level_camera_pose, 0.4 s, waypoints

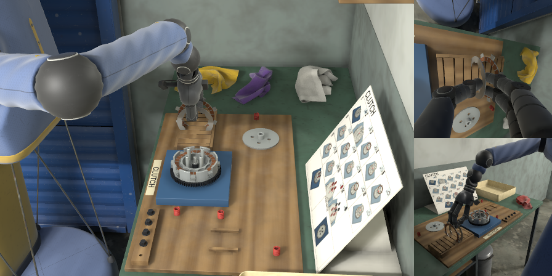R -63 886 1485, 4 86 50, 7 -50 86, 0, tips 0 -12 176, 15 10 178, -15 10 178. Base. Camera 1805, -2 56 83, 100 3 0
R484722621504586550507450586000t500500500i500500500m500500500 B500500500

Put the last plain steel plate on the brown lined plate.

R484716622502597525507475597000t500513494i500490495m500490495
